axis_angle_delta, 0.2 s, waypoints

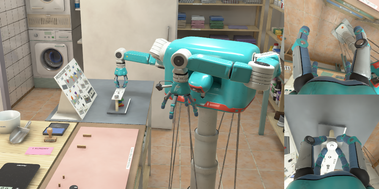R -212 -680 118, -1 -1 -100, 21 98 -1, 37, tips 0 -25 123, 25 0 123, 0 25 123, -25 0 123. L 418 24 329, 0 0 -100, 0 -100 0, 126, tips 0 73 123, 73 0 123, 0 -73 123, -73 0 123. Base. Camera 1643 571 902, -81 -47 -35, -51 86 0

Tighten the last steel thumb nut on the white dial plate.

right position: 0.0 0.0 0.0; rotation: 0.00 0.00 1.00 28.3; gripper: 3.7; thumb: 0.0 0.0 0.0; index: 0.0 0.0 0.0; middle: 0.0 0.0 -0.1; ring: 0.0 0.0 0.0
left position: 0.0 0.0 0.0; rotation: 0.17 0.98 -0.10 0.1
base: 0.0 0.0 0.0
